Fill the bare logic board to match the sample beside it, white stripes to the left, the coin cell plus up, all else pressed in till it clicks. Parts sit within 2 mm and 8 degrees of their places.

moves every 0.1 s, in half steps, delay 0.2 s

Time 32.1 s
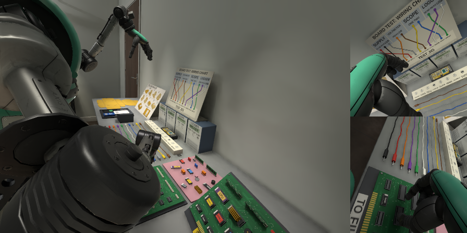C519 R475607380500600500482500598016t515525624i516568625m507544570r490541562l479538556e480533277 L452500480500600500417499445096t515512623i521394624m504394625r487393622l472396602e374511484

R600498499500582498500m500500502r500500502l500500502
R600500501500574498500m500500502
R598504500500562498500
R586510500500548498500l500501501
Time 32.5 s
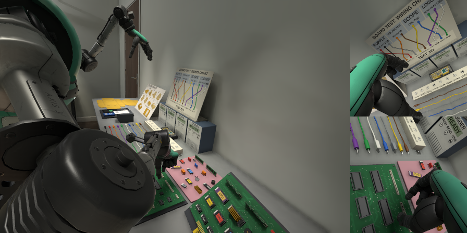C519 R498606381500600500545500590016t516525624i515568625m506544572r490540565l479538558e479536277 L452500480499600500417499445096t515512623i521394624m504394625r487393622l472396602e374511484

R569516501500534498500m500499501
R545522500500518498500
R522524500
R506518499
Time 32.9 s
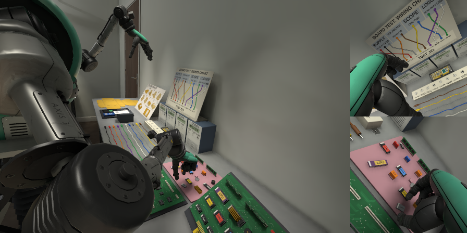C519 R515608382500600500570500571015t516525624i515568625m506544574r491540566l478539560e479542282 L452500480499600500417499445096t515512623i521394624m504394625r487393622l472396602e374511484

hold
hold
hold
Rt499502500i500498500
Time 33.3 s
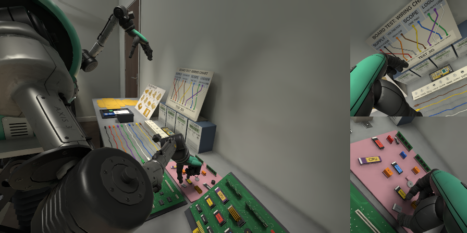C519 R517611381500600500571500571015t516525624i515568625m506543574r491540566l478539560e478543283 L452500480499600500417499445096t515512623i521394624m504394625r487393622l472396602e374511484

Rt500505499i501494499r500500499l501500499
Rt500502500i500497500r499500500l501500500
Rt500503499i500497499
Rt501508498i501493498m500500498r500500499l500500499
Rt500499500i500499500m500501500r500500501l500499500
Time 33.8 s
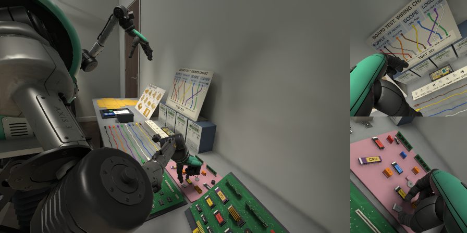C519 R517611381500600500571500571010t515528624i515565625m506543574r490540566l479539559e478543283 L452500480499600500417499445096t515512623i521394624m504394625r487393622l472396602e374511484

Rt500504499i500495499m500500499r500500499l500500499
Rt500508498i501491498m500500497r500500497l500500498
Rt500499500i500501500m500500501r500501500l500500501
Rt500503500i500497500m500501500r500500499l501500500
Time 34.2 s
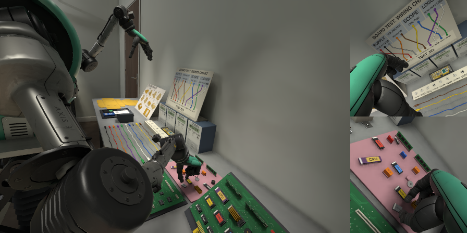C519 R517611381500600500571500571005t516532623i516560624m506543573r490540565l479539559e478543283 L452500480499600500417499445096t515512623i521394624m504394625r487393622l472396602e374511484

R500506502500502500500t499493502i498508502m500500502r500500502l500500502
R501518504m500500501
R501528504498502500500i499505501
R502530502m500500501
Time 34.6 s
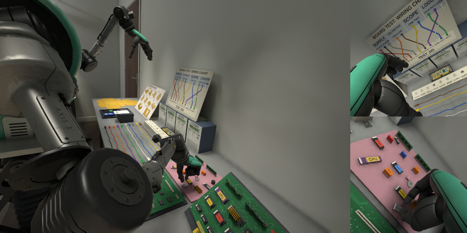C519 R517613382500600500571500570006t515532624i515561625m506544573r490540565l478539559e478544283 L452500480499600500417499445096t515512623i521394624m504394625r487393622l472396602e374511484

R500528500i500501500
R500522500
R500514500
hold
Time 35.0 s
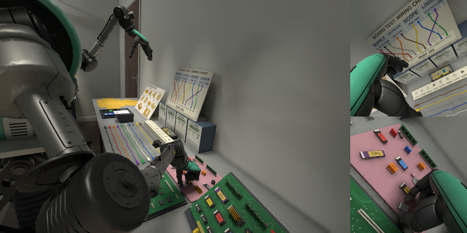C519 R517618382500600499572500570008t515530624i515563625m506544574r490540566l478539560e477546285 L452500481499600500417499445096t515512623i521394624m504394625r487393622l472396602e374511484

hold
Rt500502500i500499500
Rt500504500i500497500
hold
Rt500504500i500496500
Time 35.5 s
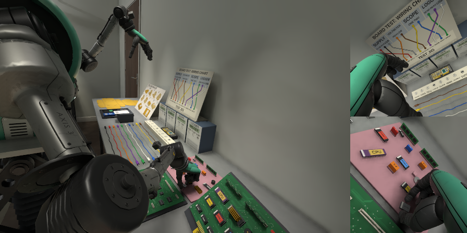C519 R517619382500600500572500570007t515531624i515563625m506544574r490540566l478539560e477547286 L452500480499600500417499445096t515512623i521394624m504394625r487393622l472396602e374511484

Rt500503500i500496500
Rt500503500i500496500
Rt500499500i500498500
Rt500501499i500498499m500500499r500500499l501500499
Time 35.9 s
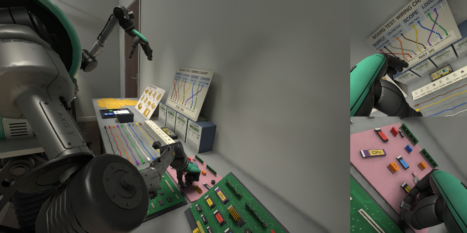C519 R517619382501600500572500570003t515534624i515561626m506544574r490540566l478539560e477547286 L452500480499600500417499445096t515512623i521394624m504394625r487393622l472396602e374511484

Rt500503499i500497499m500500498l501500498
Rr500500498
Rm500500498
hold
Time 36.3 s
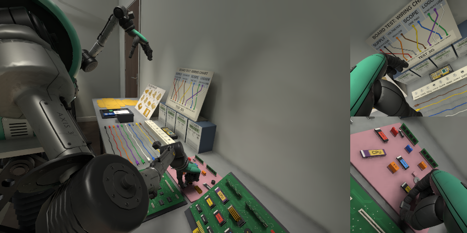C519 R517619382500600500572500570002t515535624i516560626m507544573r490540564l479539558e477547286 L452500480499600500417499445096t515512623i521394624m504394625r487393622l472396602e374511484

Rt501502500
hold
R500500498
R500492498
R498482498
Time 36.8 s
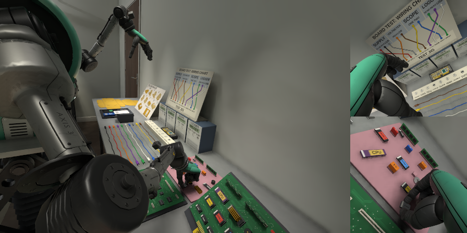C519 R517619382500600500572500570002t515534624i516560626m507544572r490540564l479539558e477547285 L452500480499600500417499445096t515512623i521394624m504394625r487393622l472396602e374511484

R495464497500504500500
R486452492500508500500
R463450478500514500500
R440458463500516500500e489466455
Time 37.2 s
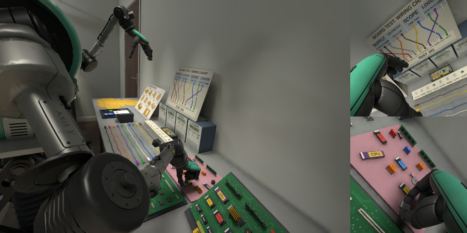C519 R516614381500600500573500568002t515534624i516560626m507544572r490540564l479539558e477544283 L452500480499600500417499445096t515512623i521394624m504394625r487393622l472396602e374511484

R423472449500516500500
R414484445500516500500
R410494442500518500500
R410500442498518500500
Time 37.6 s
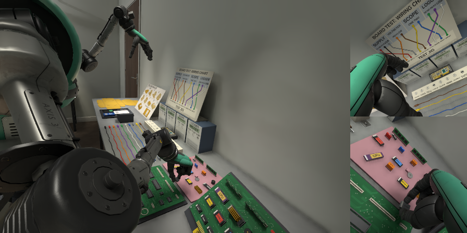C519 R503606373501600500580500560002t515534624i516560626m507544572r490540564l479539558e474537273 L452500480499600499417499445096t515512623i521394624m504394625r487393622l472396602e374511484

R412508443498518502500
R419514448498516502500
R435526457500514500500
R456536470500510500500
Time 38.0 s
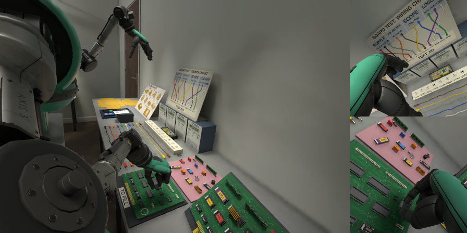C519 R485607360500600500587500549002t515534624i516560626m507544572r490540564l479539558e469532266 L452500480499600499417499445096t515512623i521394624m504394625r487393622l472396602e374511484

R477536484
R491528496498502500500
R498516500
hold
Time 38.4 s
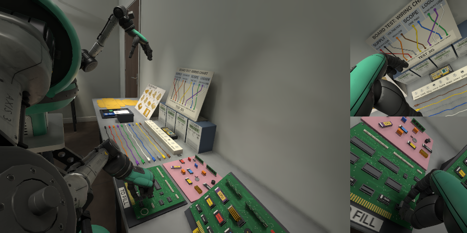C519 R477613355500600500590500543002t515534624i516560626m507544572r490540564l479539558e466534265 L452500480499600500417499445096t515512623i521394624m504394625r487393622l472396602e374511484

hold
hold
R502500498500496500500
R504502497500494500500t499503499
R506506497
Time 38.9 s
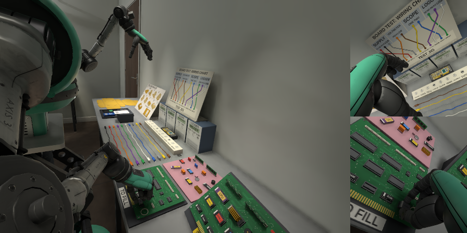C519 R477615355500600500590500543002t515534624i516560626m507544572r490540564l479539558e465534265 L452500480499600500417499445096t515512623i521394624m504394625r487393622l472396602e374511484

R506510499
R504506499
hold
hold
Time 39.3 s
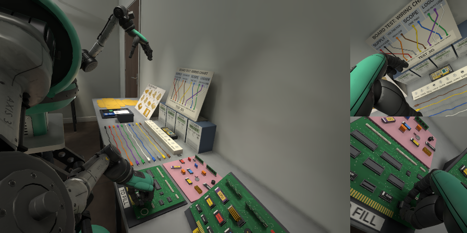C519 R478616355500600499589500545002t514535624i516560626m507544572r490540564l479539558e466534265 L452500480499600500417499445096t515512623i521394624m504394625r487393622l472396602e374511484

R500502500t501507498i501493498l500501499
Rt501512496i502488496m500500497r500501498l500501498
R500504498t502517494i503483494r500500497l500500497
R500506498t502517494m500500497r500500497l501500498
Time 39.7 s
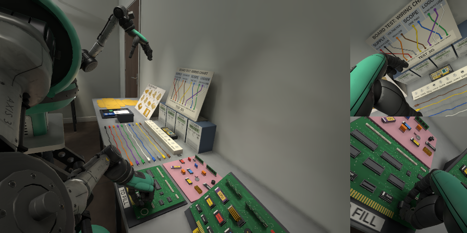C519 R478616355500600500589500545001t515535624i516559625m507544572r490540564l479540557e465534265 L452500481499600500417499445096t515512623i521394624m504394625r487393622l472396602e374511484

R500508498m500500497r500500497l501501498
R500508498m500500497r500500497l501501498
Rm500500497l500500498
Rm500500497r500501497l500500498
